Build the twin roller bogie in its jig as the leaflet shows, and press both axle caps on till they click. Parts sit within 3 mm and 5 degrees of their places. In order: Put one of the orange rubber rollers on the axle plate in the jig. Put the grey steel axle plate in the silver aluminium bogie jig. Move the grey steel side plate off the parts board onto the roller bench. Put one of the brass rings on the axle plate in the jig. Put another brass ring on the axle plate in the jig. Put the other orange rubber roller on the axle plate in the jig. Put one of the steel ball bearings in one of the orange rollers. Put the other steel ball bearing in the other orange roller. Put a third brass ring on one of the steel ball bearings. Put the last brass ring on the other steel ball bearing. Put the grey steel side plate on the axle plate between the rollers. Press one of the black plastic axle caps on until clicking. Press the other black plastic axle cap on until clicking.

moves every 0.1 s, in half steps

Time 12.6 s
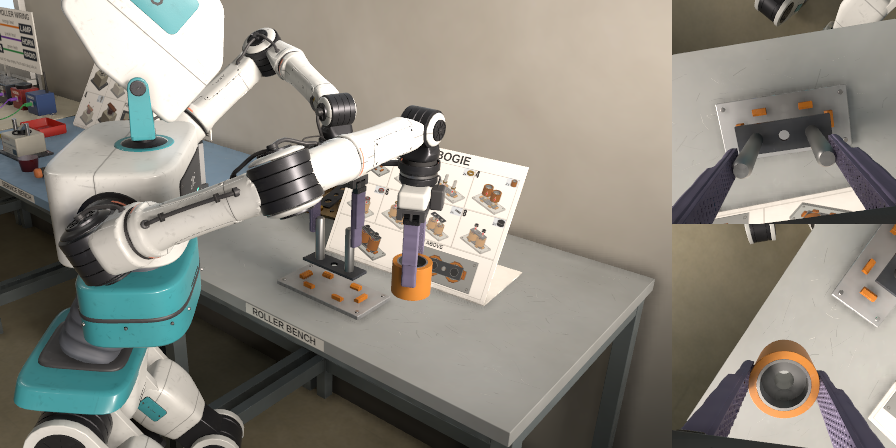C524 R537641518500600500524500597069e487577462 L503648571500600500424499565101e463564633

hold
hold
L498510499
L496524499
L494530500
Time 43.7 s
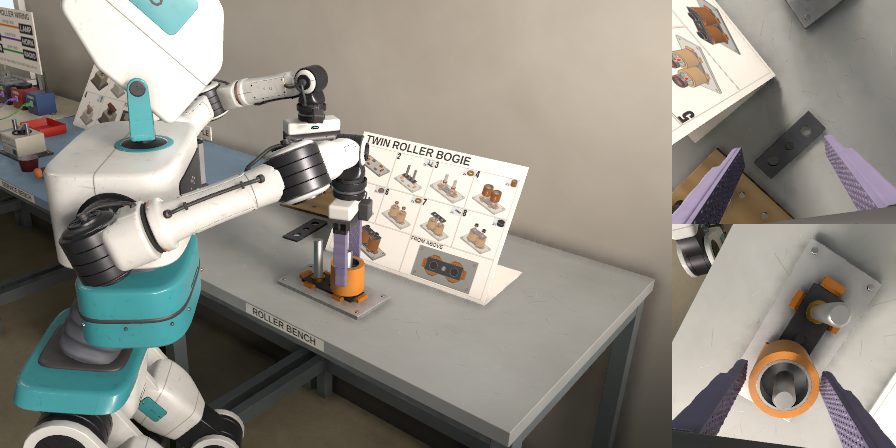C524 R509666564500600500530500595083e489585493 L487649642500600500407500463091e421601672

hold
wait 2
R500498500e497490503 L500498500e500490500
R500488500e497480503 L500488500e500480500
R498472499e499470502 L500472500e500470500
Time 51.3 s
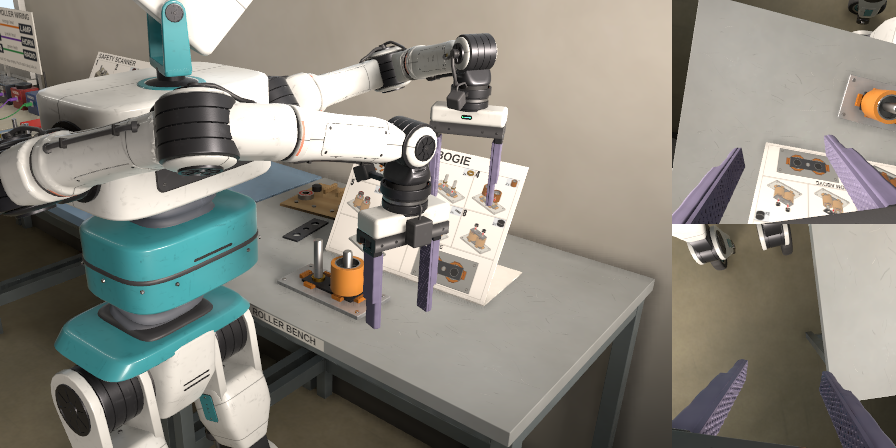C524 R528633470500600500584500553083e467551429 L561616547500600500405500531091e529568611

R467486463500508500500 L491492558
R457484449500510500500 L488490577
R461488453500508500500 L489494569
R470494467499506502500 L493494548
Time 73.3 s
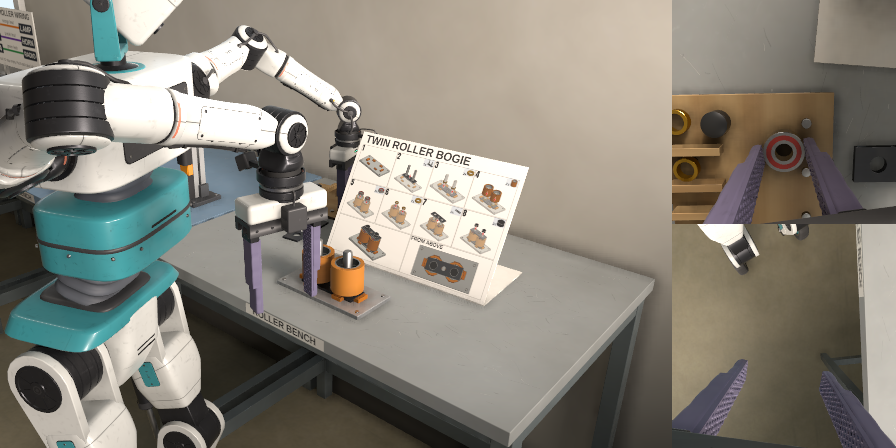C524 R485632478500600500582500557083e434545426 L509675680500600500458500409046e446567668

L500434500
L498410498
L491400490
L482402477
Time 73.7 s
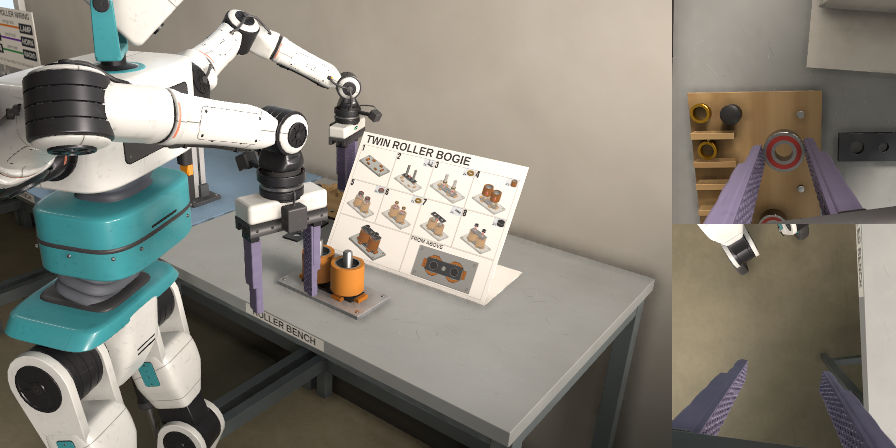C524 R485632478500600500582500557083e434545426 L508657679500600500458500409046e441557667

L468416452
L458434428e452442486
L452454413
L449468406
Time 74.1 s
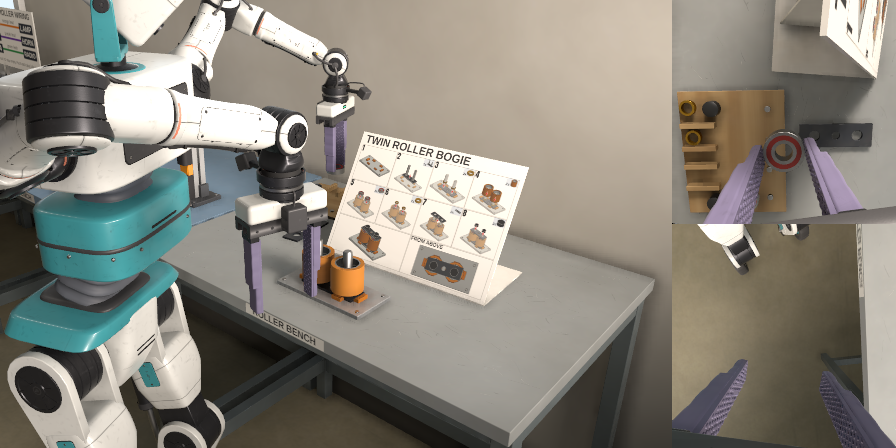C524 R485632478500600500582500557083e434545426 L500642665501600501458501409046e431543664

L450478400
L453482397
L459488394
L466492391
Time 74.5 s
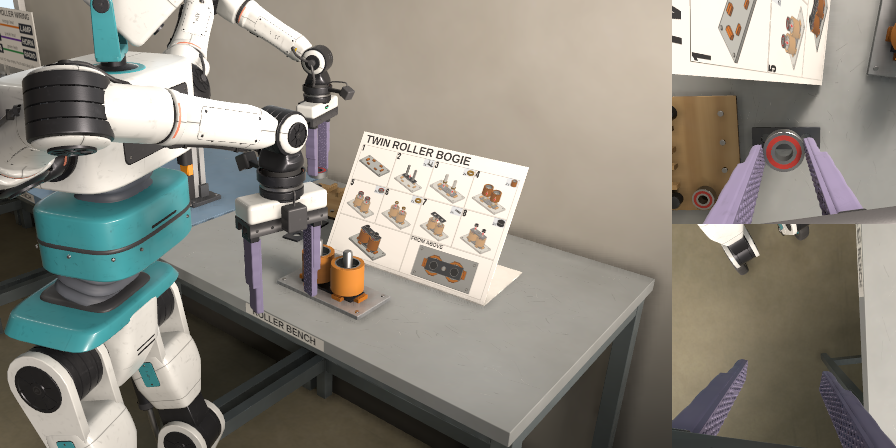C524 R485632478500600500582500557083e434545426 L490638643501600501458501409046e425535660

L478496389
L491500387
L505504385
L515506387e587544511
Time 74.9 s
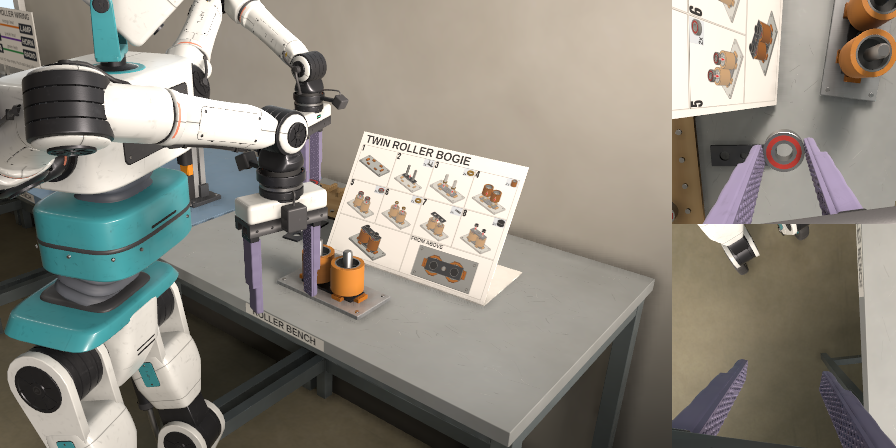C524 R485632478500600500582500557083e434545426 L487637619500600501458501409046e435535659

L523506402e591564514
L528506420498500500500e587552499
L531506426e583502467
L536508419e584460433
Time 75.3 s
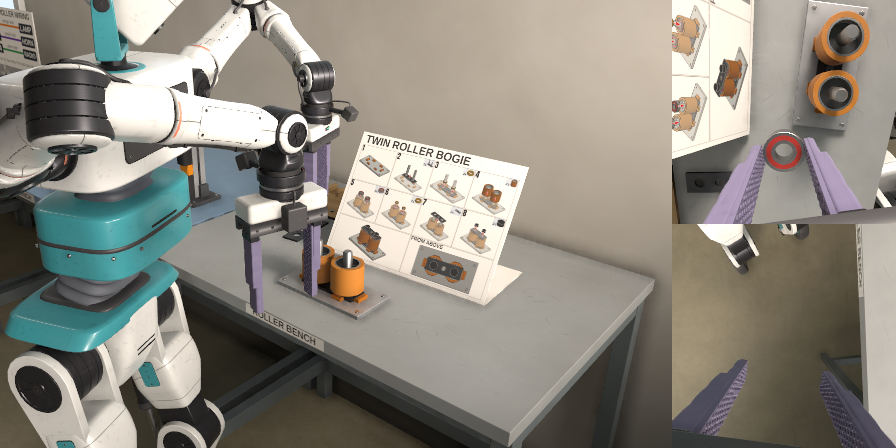C524 R485632478500600500582500557083e434545426 L493639600500600501458501409046e454542657

L544510410e588454414
L549514405
L551516401e583488409
L549518401e578516422
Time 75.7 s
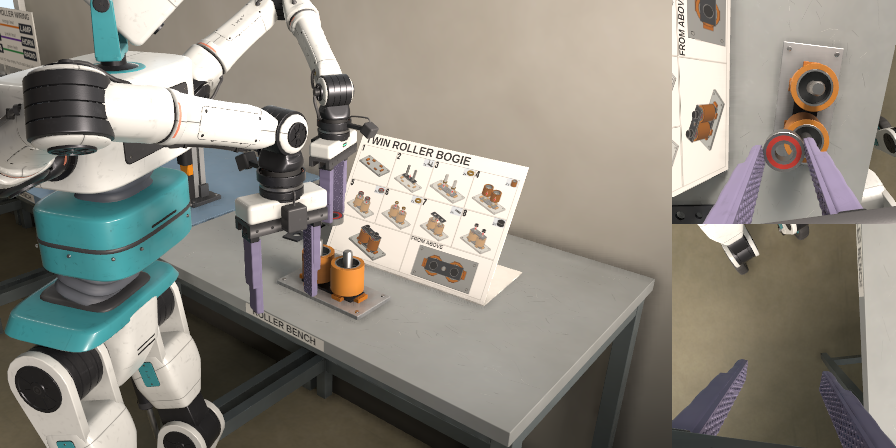C524 R485632478500600500582500557083e434545426 L503642580499600502458501409046e474534636

L544522406e568532435
L530524430e550534456
L518520456e531526473
L509512481e512512488
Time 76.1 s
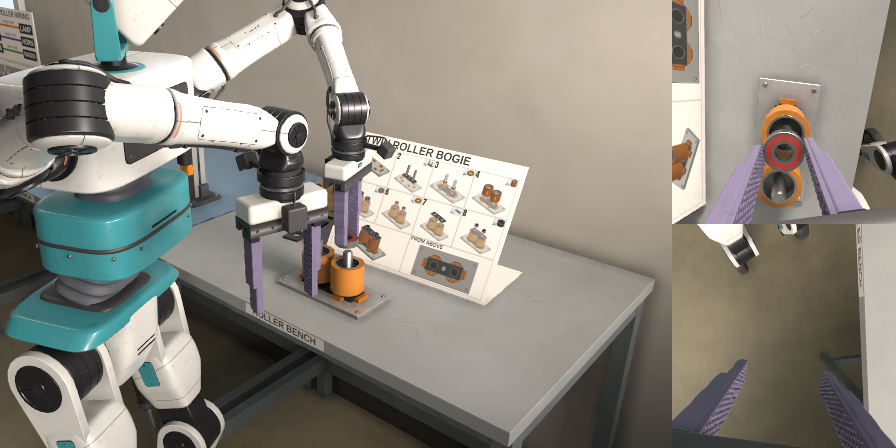C524 R485632478500600500582500557083e434545426 L509646565500600501458501409046e486541625

L503506494e503502496
L502500498
hold
hold
L502506502
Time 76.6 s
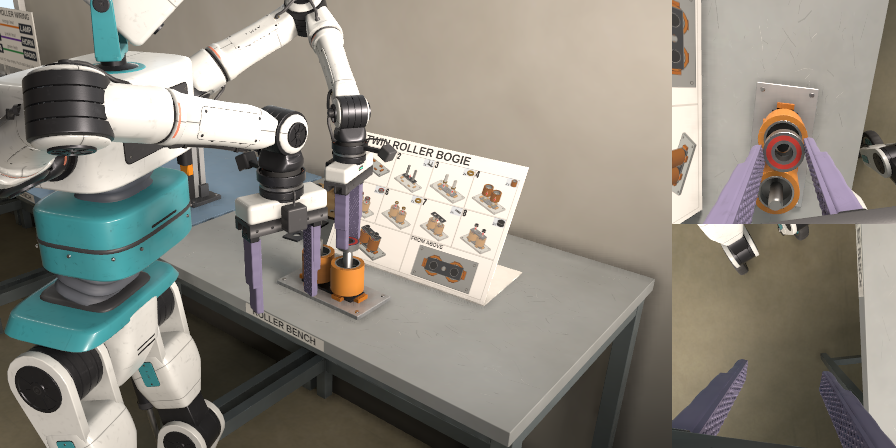C524 R485632478500600500582500557083e434545426 L509647564500600500458500409046e486541624

L501514504
L500526502
L500532502
L500532500
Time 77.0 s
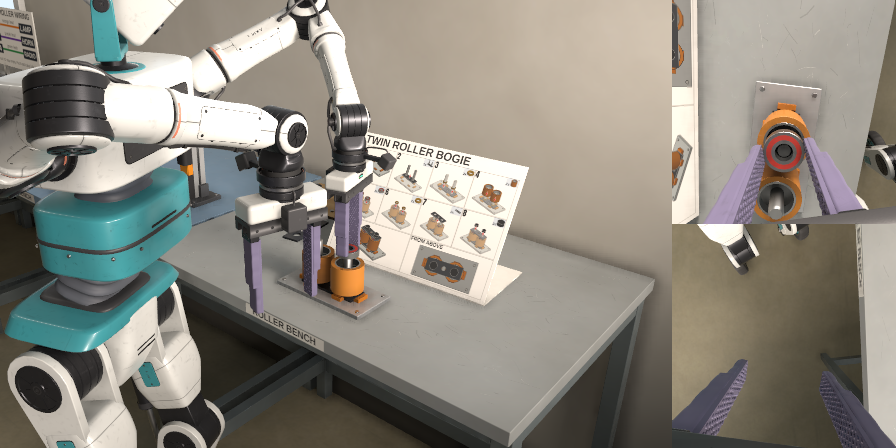C524 R485632478500600500582500557083e434545426 L509652565500600500458500409046e488543623

L500530500
L502524500
L500520500500500500510
L500512500
